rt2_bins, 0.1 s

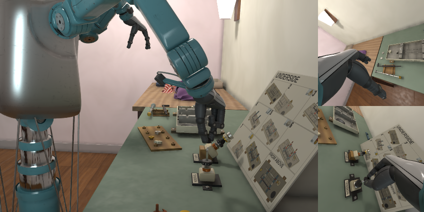R 159 -727 120, 0 0 -100, 100 -7 0, 2, tips 16 34 124, 16 58 126, 6 44 67. L 464 -91 347, 0 0 -100, -100 0 0, 96, tips 15 12 123, 21 -106 124, 4 -106 125. Base. Camera -416 -1132 332, 69 70 -19, 72 -70 2

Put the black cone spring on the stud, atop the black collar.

0 128 128 125 128 128 128 255 128 128 128 128 128 128 128 128 128 128 128 128 128 128 128 0 128 128 128 128 128 128 128 128 128 128 128 128
